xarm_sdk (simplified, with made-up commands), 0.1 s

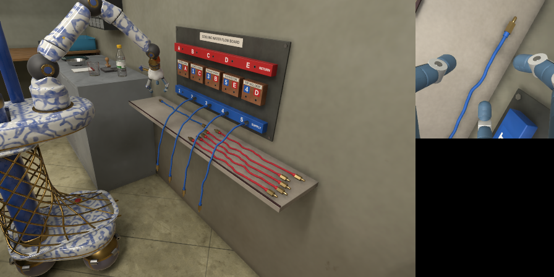R 614 73 895, 26 37 -89, 96 2 29, 72, tips 0 -44 146, 38 22 147, -38 22 146. Base. Camera -50 -1236 1314, 56 69 -46, 79 -61 4
arm.set_servo_cartesian([613.8, 73.2, 894.7, 161.9, -20.2, 97.5])
arm.set_gripper_position(432)
arm.move_thumb(0.0, -43.9, 146.2)
arm.move_index(38.1, 22.0, 146.6)
arm.move_middle(-38.4, 22.2, 146.4)
base.move(0.0, 0.0, 0.0)

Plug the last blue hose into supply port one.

arm.set_servo_cartesian([631.8, 104.3, 875.1, 163.7, -20.6, 105.9])
arm.set_gripper_position(431)
arm.move_thumb(0.0, -43.3, 146.0)
arm.move_index(38.1, 22.1, 146.7)
arm.move_middle(-38.4, 22.1, 146.4)
base.move(-0.1, 0.0, 0.0)
